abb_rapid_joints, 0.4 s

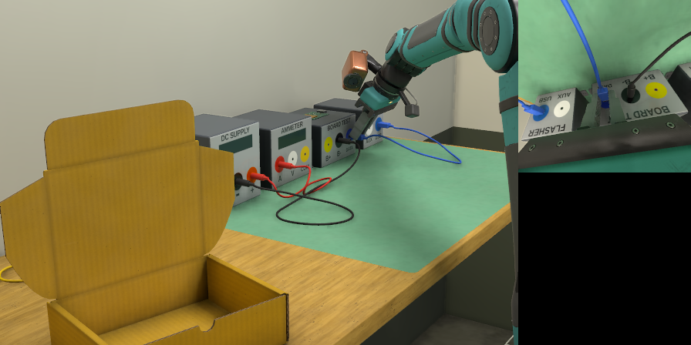R joints 36 16 91 29 54 -59, 771 -410 909, 53 9 -84, -17 98 0, 15. Base. Camera -362 971 1340, 70 -66 -28, -69 -72 -2
MoveAbsJ [36.2,15.6,90.8,28.9,53.7,-59.3], vmax, fine, tool0;
g_MoveTo 15.5;
Set_base [0.0,0.0,0.0];

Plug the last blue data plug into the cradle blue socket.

MoveAbsJ [35.6,16.3,90.1,29.6,53.1,-59.1], vmax, fine, tool0;
g_MoveTo 8.3;
Set_base [-0.1,0.0,0.0];
